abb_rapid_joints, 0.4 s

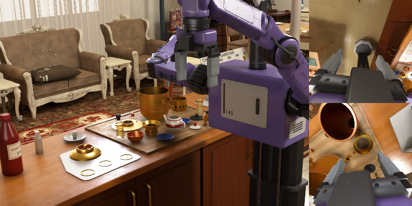R joints 138 90 -148 65 135 -122 -1, -245 -701 1088, 0 1 -100, -93 37 0, 94. L joints 140 -3 19 25 55 -155 78, 561 169 1409, 0 0 -100, 0 -100 0, 94. Torso joints 827. Base. Camera 1374 907 1684, -64 -71 -29, -73 68 -3
T_ROB_R: MoveAbsJ [138.5,89.6,-147.7,65.5,135.4,-122.5,-1.0], vmax, fine, tool0;
T_ROB_R: g_MoveTo 93.9;
T_ROB_L: MoveAbsJ [140.4,-2.7,19.0,25.3,55.4,-155.4,78.1], vmax, fine, tool0;
T_ROB_L: g_MoveTo 94.0;
Set_torso [826.8];
Set_base [0.0,0.0,0.0];

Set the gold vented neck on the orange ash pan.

T_ROB_R: MoveAbsJ [128.1,93.4,-131.8,62.1,130.8,-113.1,-4.6], vmax, fine, tool0;
T_ROB_L: MoveAbsJ [140.0,-2.7,19.2,24.8,55.6,-155.9,78.4], vmax, fine, tool0;
